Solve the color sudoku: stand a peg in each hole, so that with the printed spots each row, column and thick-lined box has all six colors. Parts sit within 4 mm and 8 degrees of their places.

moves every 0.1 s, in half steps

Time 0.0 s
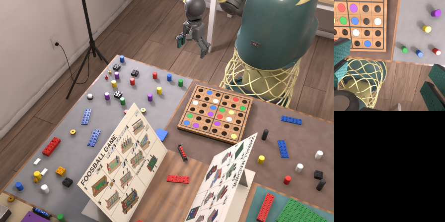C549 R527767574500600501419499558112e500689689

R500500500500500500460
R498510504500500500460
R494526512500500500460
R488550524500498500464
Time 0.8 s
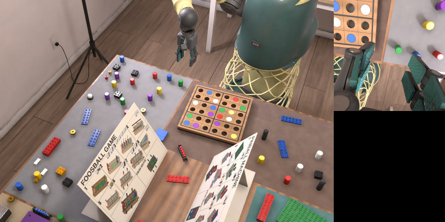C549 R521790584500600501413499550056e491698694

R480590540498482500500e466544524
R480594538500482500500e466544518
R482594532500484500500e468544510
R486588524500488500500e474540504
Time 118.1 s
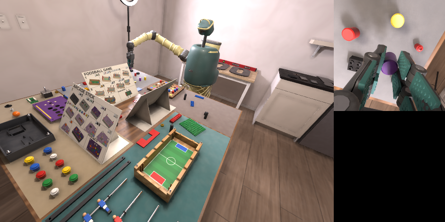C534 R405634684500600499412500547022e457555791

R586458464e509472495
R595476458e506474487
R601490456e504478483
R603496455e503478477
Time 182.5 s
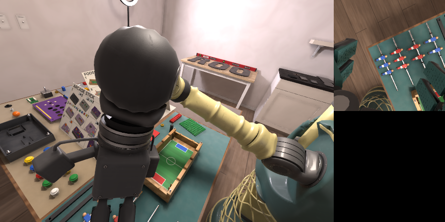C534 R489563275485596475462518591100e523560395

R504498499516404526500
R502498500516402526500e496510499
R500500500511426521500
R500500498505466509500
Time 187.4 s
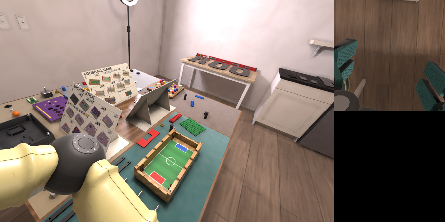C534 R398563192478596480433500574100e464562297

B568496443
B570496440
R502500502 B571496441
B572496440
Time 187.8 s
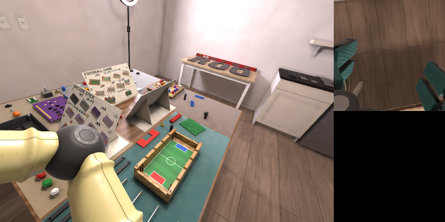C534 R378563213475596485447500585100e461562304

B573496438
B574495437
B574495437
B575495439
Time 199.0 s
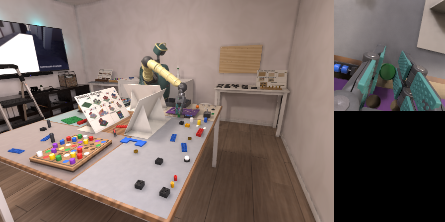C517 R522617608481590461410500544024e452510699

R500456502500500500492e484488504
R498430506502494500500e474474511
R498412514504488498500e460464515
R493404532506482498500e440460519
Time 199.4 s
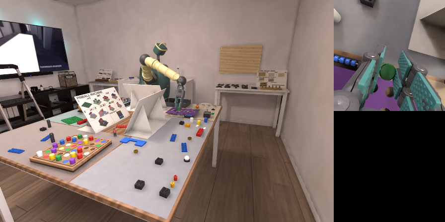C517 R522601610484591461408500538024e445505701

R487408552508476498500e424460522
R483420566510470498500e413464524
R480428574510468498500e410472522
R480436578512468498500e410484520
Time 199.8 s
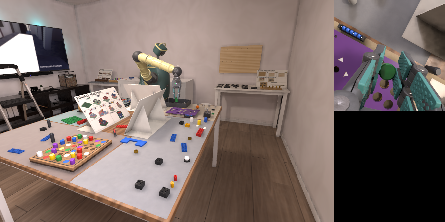C517 R518584624494593465401500516024e427497706

R478442580514468500500e414492520
R478446578514466500500e422498518
R480448576512466500500e428502516
R480450574512466502500e436506515
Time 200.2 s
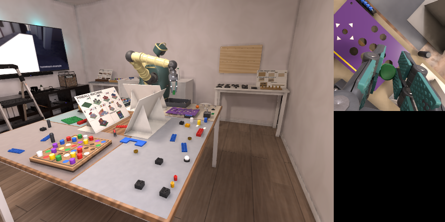C517 R513572641503596473400500491024e408496711

R480450574514466504500e444508515
R480450574514466504500e448508513
R480450574512466504500e452508513
R478450574512468504500e456512511
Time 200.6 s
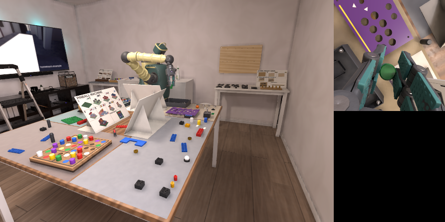C517 R509561657507598482406500465024e396498714

R480450576512468506500e458538495
R480448576512466506500e460566477
R478450578512466506500e469574471
R474446579512466508500e480560478
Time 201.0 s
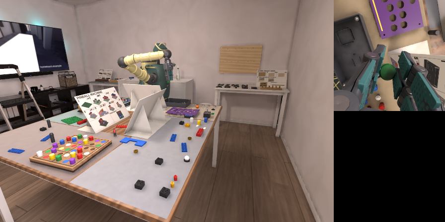C517 R504550674506599491418500443024e387510711

R474442583510468508500e486530492
R476442588510470508500e490500506
R478442586510472508500e494490508
R480448574508476508500e500500500
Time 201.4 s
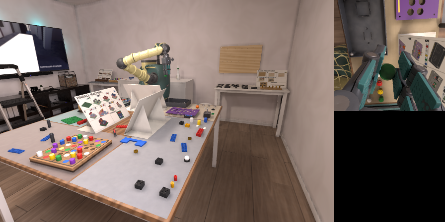C517 R499537692502600498433500426024e383513711

R483458560506484506500e502506496
R489472544504492504500
R493482528502496502500
R498490514
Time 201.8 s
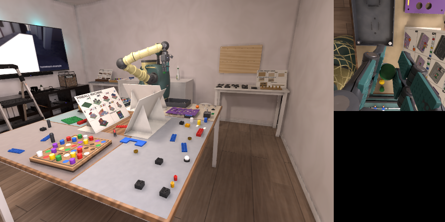C517 R496531700500600499438500422024e383513711

hold
R502500500
hold
hold
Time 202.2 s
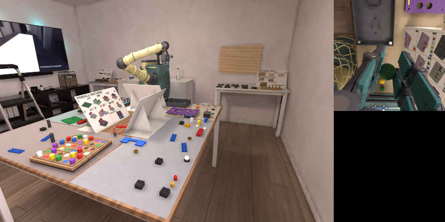C517 R496531700500600500437500422024e383513711

hold
B502500501
B507500505
B515500510
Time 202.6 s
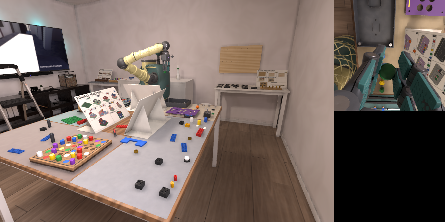C517 R500531699500600500438500421024e385513710

B523500514
B530500518
B537501523
R504500502 B543501528
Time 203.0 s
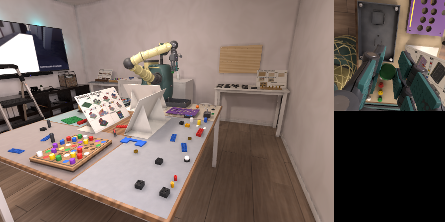C517 R522531693500600500444500417024e405513698

B549501530
B555502534
B560502538
B564502540
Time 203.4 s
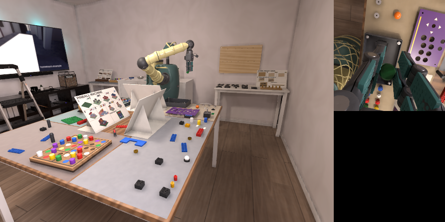C517 R561531686500600500453500412024e442513679

R502498502 B567503542
B569503544
B570503543
B571503544
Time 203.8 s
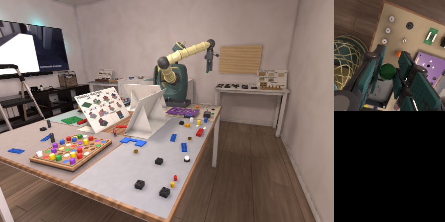C517 R610531683500600500465500406024e493513661

B570503543
B568503542
B566503541
B563502539
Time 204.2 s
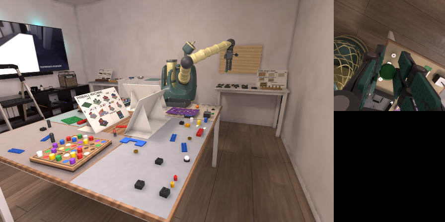C517 R658531687500600500478500402024e545513649

B559502536
B554502535
B549502531
B543502526
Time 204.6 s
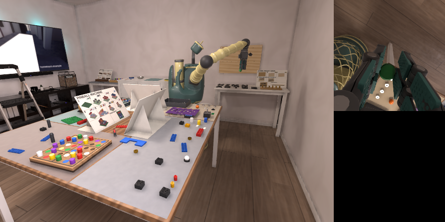C517 R694531695500600500488500401024e588513645

B535501522
B529501517
R494498500 B522501513
B513501508
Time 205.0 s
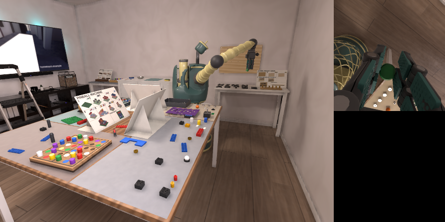C517 R712532699500600500493500400024e611513645

B506501504
B503501500
B505501496
B510501492
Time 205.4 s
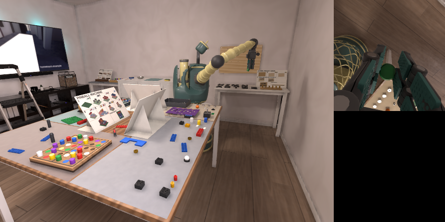C517 R713531698500600500492500400024e613513644

B514500486
B518500479
B523500475
R500500500 B528500470
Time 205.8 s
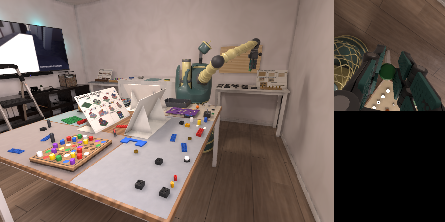C517 R715531691500600500487500401024e613513642

B532499465
B536499460
B540498457
B544498453
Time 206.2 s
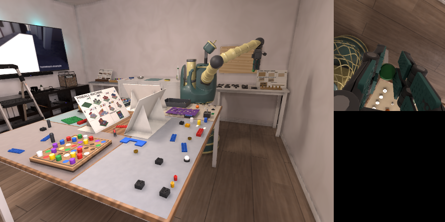C517 R716531675500600500476500403024e609513639

B548498451
R500500500 B552497448
B555497445
B557496443
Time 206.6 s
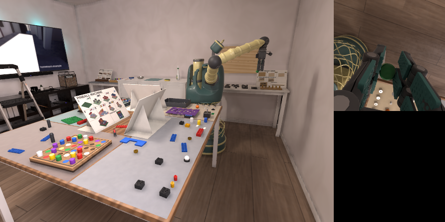C517 R715531653500600500461500408024e604513634

B560496440
R498498500 B563496440
B566495438
B568495436
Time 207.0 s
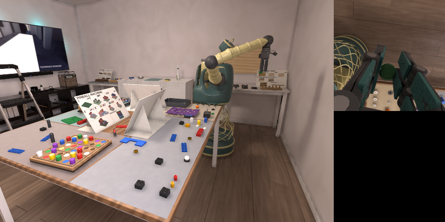C517 R708531627500600500444500417024e595513630

B569495437
B571495435
B572495434
B573495432
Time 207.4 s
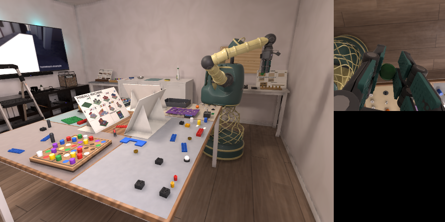C517 R696531600500600500428500431024e587513626

B574495431
B574495431
B574494431
B574494431
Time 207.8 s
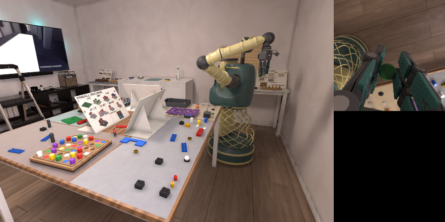C517 R678531575500600500414500448024e577513625

B574495433
B574495433
B572495432
B571495433
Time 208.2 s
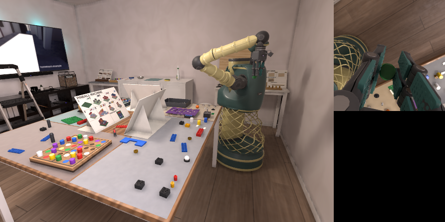C517 R656531555500600500405500467024e567513625

B570495435
B568495436
B566495439
B564495442
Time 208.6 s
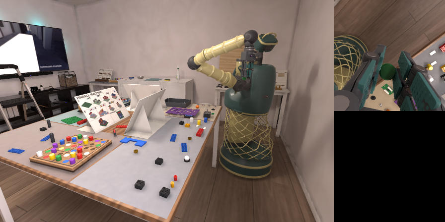C517 R631531542500600500401500487024e558513628

B561496445
B559496448
B556497450
B552497455
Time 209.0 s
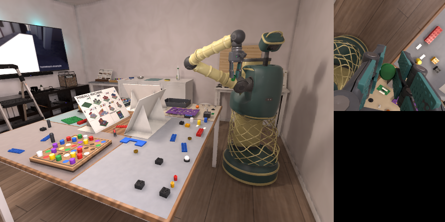C517 R608531534500600500400500504024e551513631

B549497457
R502498500 B546498461
B542498465
B539499468
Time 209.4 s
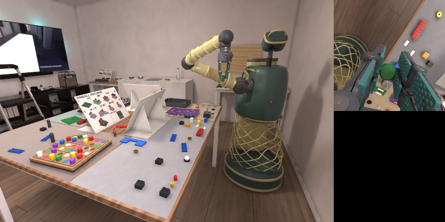C517 R589531531500600500402500518024e546513635

B535499472
B530499474
R504498502 B526499479
B522500484
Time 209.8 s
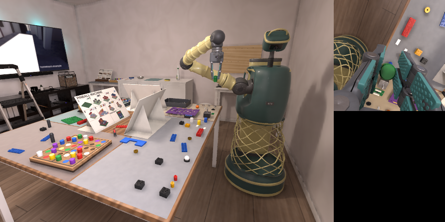C517 R577531530500600500403500526024e543513638

R504498498 B518500488
B513500490
B509500492
B505500495
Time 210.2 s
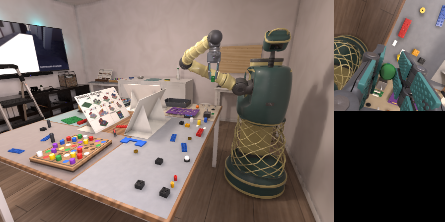C517 R573531528500600500404500528024e541513637

hold
hold
hold
hold
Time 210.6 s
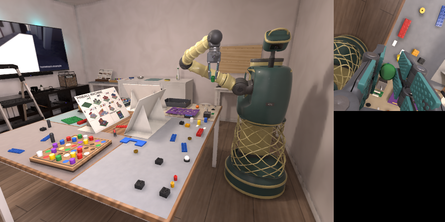C517 R573531528500600500404500529024e541513637

hold
hold
hold
hold
hold
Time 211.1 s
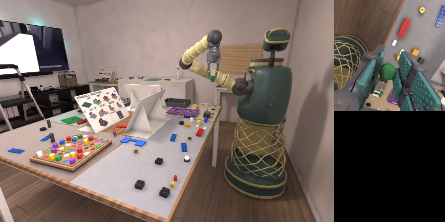C517 R573531528500600500404500529024e541513637

B501500500
B505500500
B509500499
B513500499
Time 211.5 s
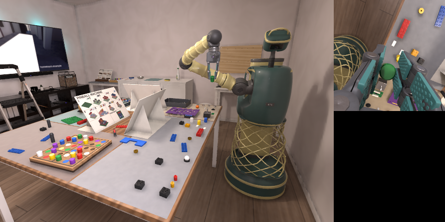C517 R572531527500600500404500529024e541513636

B518500499
B523500499
B528500499
B532500498
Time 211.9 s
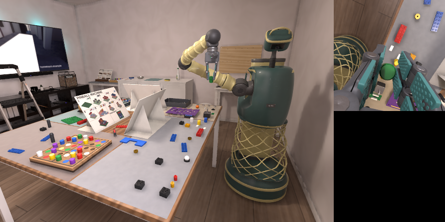C517 R568531519500600500405500530024e538513629

B535500497
B540500496
B544500495
B547500494
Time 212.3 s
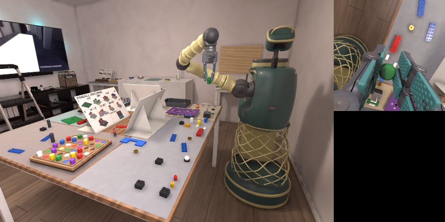C517 R561531505500600500405500532024e533513615

B551500493
B554500492
B557500492
B560500491
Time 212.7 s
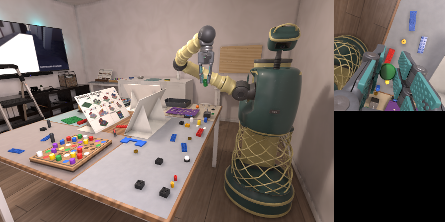C517 R551531486500600500406500534024e525513597

B563500490
B566500490
B567499490
B569499489
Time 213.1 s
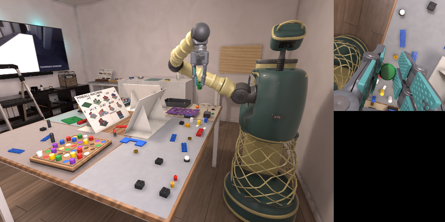C517 R538531464500600500407500537024e515513575

B571500491
B572500490
B573499488
B574499488
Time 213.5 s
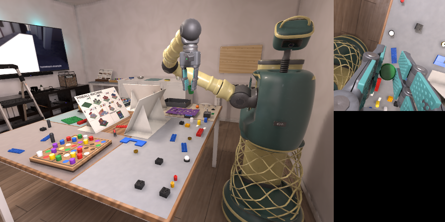C517 R523531440500600500408500539024e504513552

B574499490
B574499490
B574499490
B574499490
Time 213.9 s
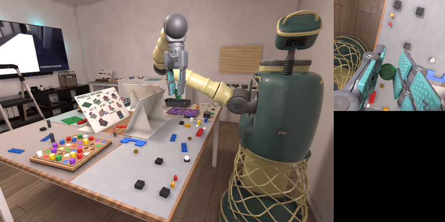C517 R507531415500600500409500543024e491513528

B573499490
B572499490
B571500491
B570500491
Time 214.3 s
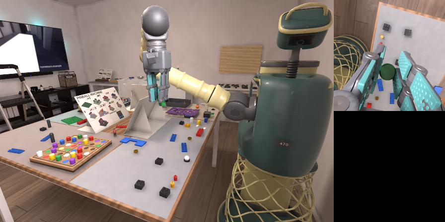C517 R490531391500600500411500545024e478513504

B568499489
B565499489
B562500492
B560500493
